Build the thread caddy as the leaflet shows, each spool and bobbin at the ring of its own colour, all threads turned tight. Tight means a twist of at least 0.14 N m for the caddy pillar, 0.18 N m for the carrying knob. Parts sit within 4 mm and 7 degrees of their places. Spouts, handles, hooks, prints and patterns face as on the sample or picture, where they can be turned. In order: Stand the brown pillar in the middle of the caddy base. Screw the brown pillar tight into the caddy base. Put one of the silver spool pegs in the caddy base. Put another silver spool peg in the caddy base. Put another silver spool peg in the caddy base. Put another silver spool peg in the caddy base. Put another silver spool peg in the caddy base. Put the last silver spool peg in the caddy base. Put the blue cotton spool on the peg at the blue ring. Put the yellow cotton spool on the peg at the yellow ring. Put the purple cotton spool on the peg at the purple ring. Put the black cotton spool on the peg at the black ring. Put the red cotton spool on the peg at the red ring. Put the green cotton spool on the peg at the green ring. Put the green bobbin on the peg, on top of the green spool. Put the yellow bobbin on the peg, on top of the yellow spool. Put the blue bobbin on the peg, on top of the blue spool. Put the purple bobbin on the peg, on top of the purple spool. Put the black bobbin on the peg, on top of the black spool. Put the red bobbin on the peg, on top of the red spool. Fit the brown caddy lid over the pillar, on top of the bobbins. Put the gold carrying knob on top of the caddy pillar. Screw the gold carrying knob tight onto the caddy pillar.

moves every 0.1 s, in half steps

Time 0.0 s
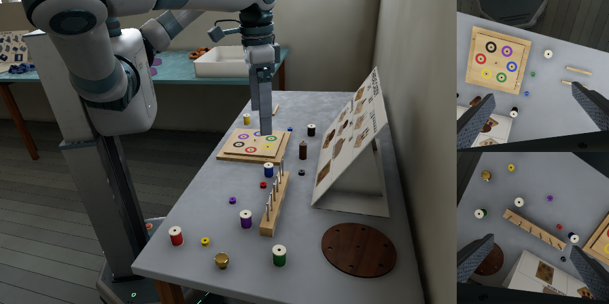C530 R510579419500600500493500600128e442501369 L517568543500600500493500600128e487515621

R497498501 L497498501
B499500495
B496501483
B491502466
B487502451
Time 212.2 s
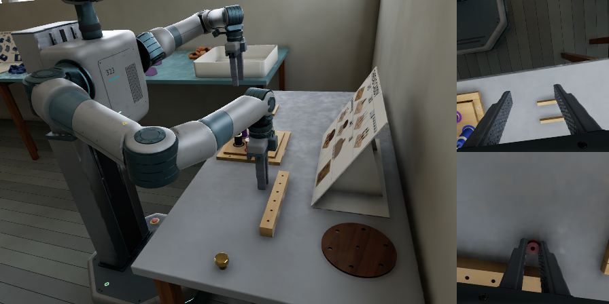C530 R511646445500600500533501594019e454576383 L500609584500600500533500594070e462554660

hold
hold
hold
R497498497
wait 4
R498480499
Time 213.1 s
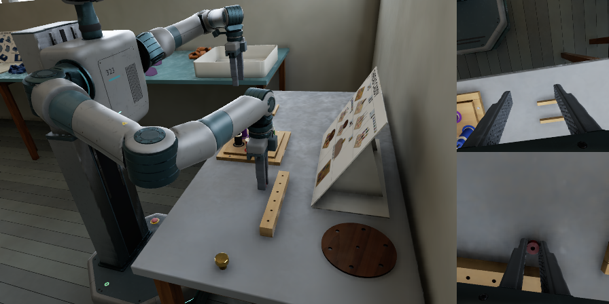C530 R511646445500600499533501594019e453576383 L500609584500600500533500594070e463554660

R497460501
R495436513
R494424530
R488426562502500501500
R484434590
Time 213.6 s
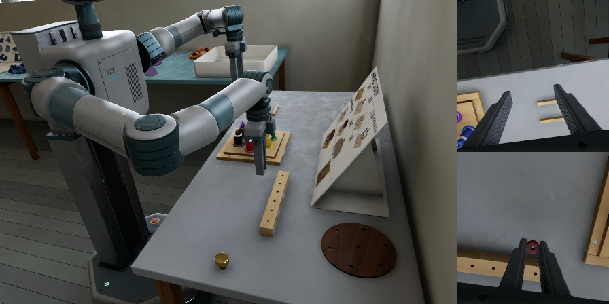C530 R510633451500600500533500594019e456570384 L500609584500600500533500594070e462554660

R482442615
R480446625
R479446629
R479446629
R478448624
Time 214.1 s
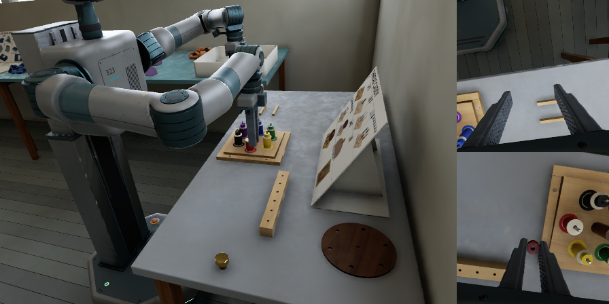C530 R507623476500600500533500594019e466564399 L500609585500600500533500594070e463554660

R481454617
R484470596
R488488574
R492510546
R494524523
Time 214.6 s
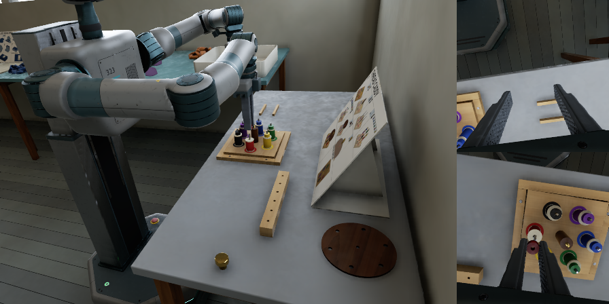C530 R505619493500600500533500594019e473561414 L500609585500600500533500594070e463554660

R495524507
hold
hold
hold
hold
R497506501
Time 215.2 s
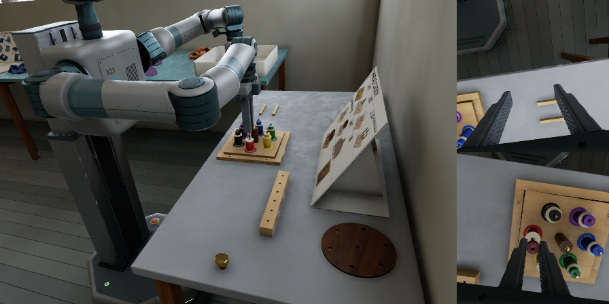C530 R505622493500600500533500594019e474563415 L500609584500600500533500594070e463554660

R497514501
R497518501
R498518499
R498512499
hold
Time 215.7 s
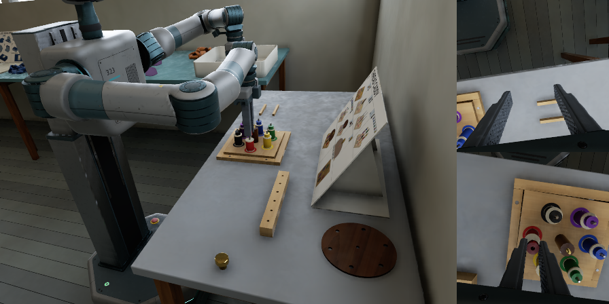C530 R505625494500600500533500594019e474565415 L500609584500600500533500594070e463554660

hold
hold
R496508499
R496516499
R496524499
R498524499500500500513
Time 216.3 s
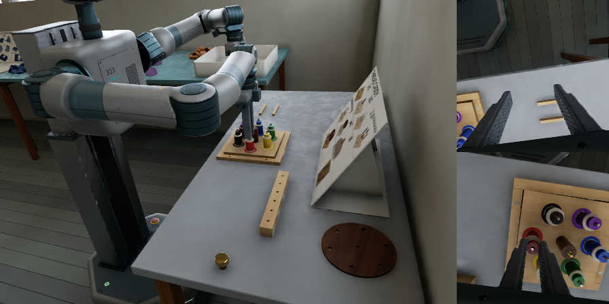C530 R505628494500600500533500594019e473566415 L500609584500600500533500594070e463554660

hold
R498508499
hold
hold
hold
R499478497
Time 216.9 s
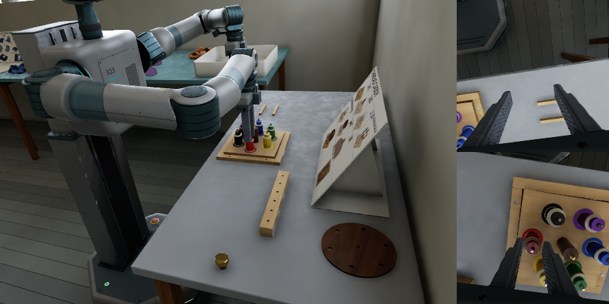C530 R505630494500600500533500594032e473568415 L500609584500600500533500594070e463554660

R498458499
R498428499
R496412499
R496414499
R496430499
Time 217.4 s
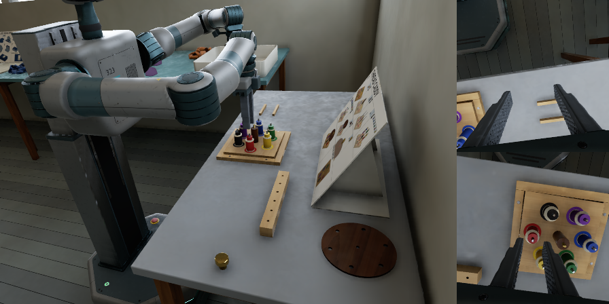C530 R505616494500600500533500594032e474560415 L500609584500600500533500594070e463554660

R496458499
R498478499
hold
hold
hold
B500499500
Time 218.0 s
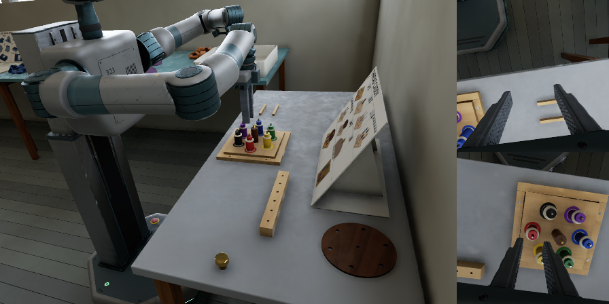C530 R505612494500600500533500594032e474557415 L500609584500600500533500594070e463554660

B503493504
B507481512
L498496495 B513466521
B518454528
B522446533
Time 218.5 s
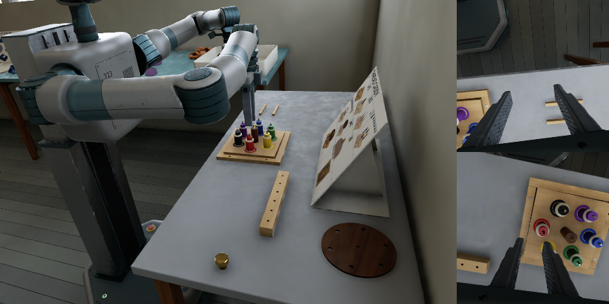C530 R506612486500600500527500596032e479557407 L495609576500600500527500596070e456554651

B523442535
B523442536
B522446534
B519454530
B514464522
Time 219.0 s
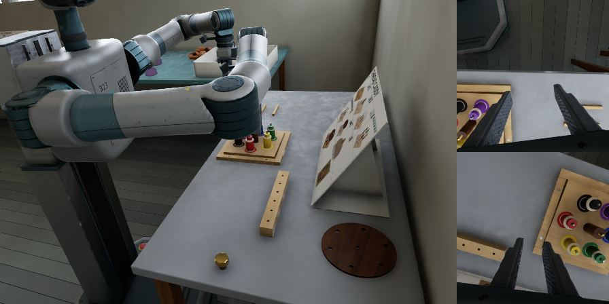C530 R511612472500600500515500599032e494557391 L490609560500600500515500599070e440554629

B509477514
hold
hold
hold
hold
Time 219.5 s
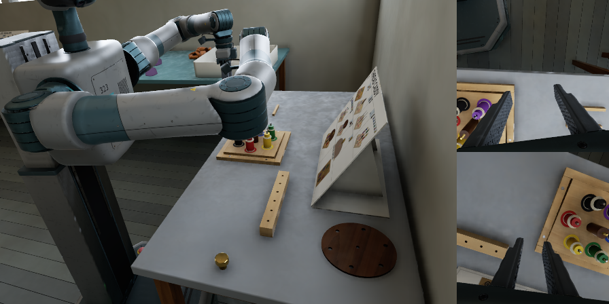C530 R512612471500600500514500599032e497557388 L489609559500600500513500599070e438554625

hold
hold
hold
hold
R499498497500502500540 L499498497
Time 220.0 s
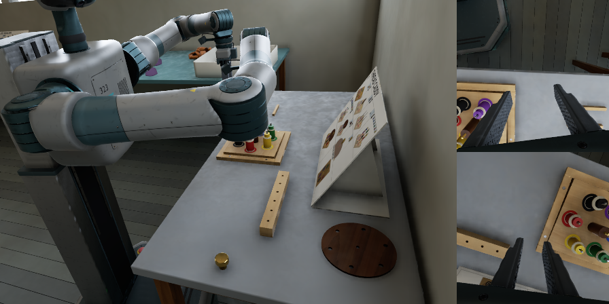C530 R512612470500600500514500599033e497557387 L489609558500600500513500599070e438554625

R502498484500512500540 L503498480500504500500
R507498464501528498540 L511496457500510500500
R514500439501550498534 L520496427500518500500
R520500416501568496500 L529496402500526500500
R525500403501580496500 L535496381500532500500
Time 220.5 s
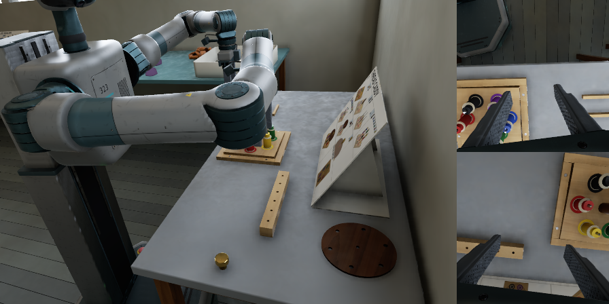C530 R515613461501600500541500591106e496557380 L493608547500600500523500597070e448549621

R526500394501588496500 L539496369500534500500e630436424
R526498393501590496500 L538496365500534500500
R527500391503592497500 L540496366500534500500
R529500391504592495500 L541494364498536499500
R530502394504592495500 L541496364498536499500
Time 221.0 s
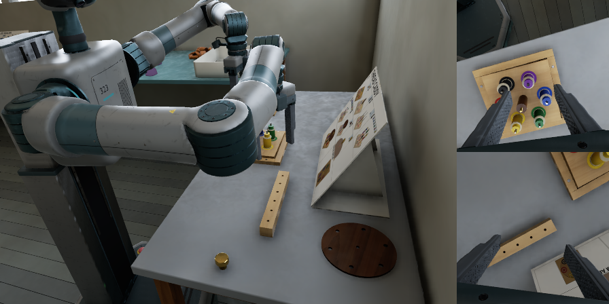C530 R521613439504600501587496549106e490558361 L501608520500600501546500589070e474537603

R533504397505590493500 L541496364498536499500e606466383
R537506398507590492500 L541496364498534499500
R540508402508590490500 L541496364498534499500
R544510403509590488500 L539496363498534499500
R547514406509590486500 L541496364498536499500e576490372
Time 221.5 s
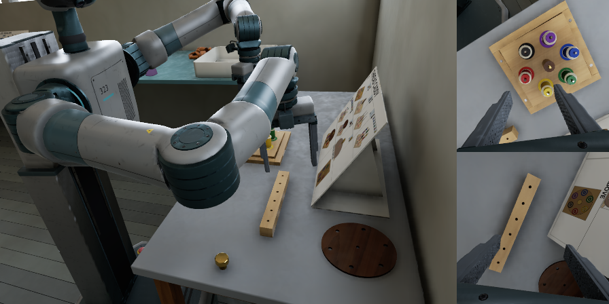C530 R529615419510599501599490488106e482559346 L510608493499600500566500575070e494532578

R550516410510590484500 L540496366498536499500
R552518410511588483500 L540496366499536497500
R555518412511588481500 L539496369499534497500
R559518413514588479500 L536502383499530497500e542506383
R563520414515588478500 L529506402498524499500
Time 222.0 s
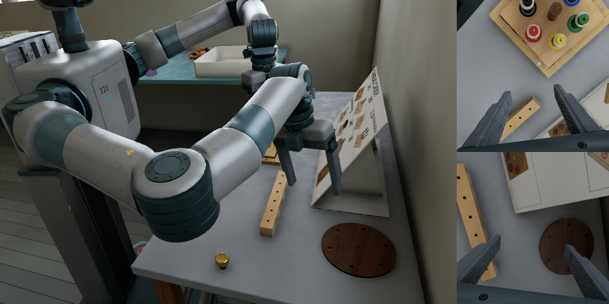C530 R540619401523597499571483432106e474564335 L518607467500600501582500557070e506531552

R569520416517588476500 L520518433498518499500
R575522421517586476500 L512526462
R587524425520584473500 L505522485
R596526429523582472500 L499514496
R604530431524580468500e496538501
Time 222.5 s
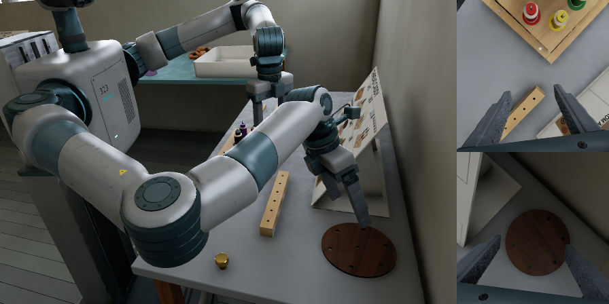C530 R557624385537593494517487402106e470570331 L520611460500600500585500552070e509534544

R608532437524576468500
R598536446520560473500
R585540460516544480500
R565540475509526486500
R547536487
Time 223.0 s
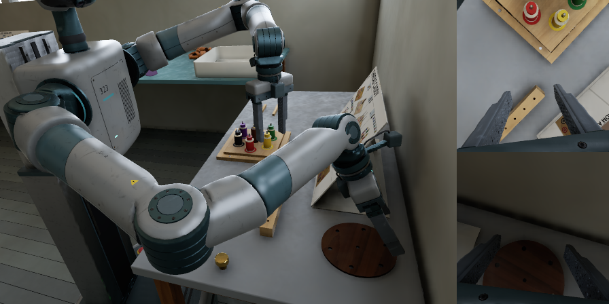C530 R575632375547588490480500402106e472577334 L520612459500600500585500552070e509534544

R527524495
hold
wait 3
L499498502
hold
R498498506 L499498504
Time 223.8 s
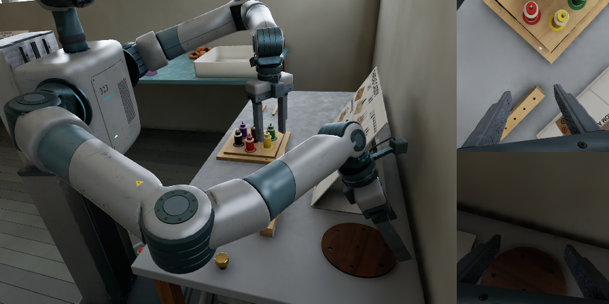C530 R577635375548587490480500402106e473579336 L520612460500600500585500552070e509534544

L498498506
hold
hold
hold
hold
R501514503500498500500
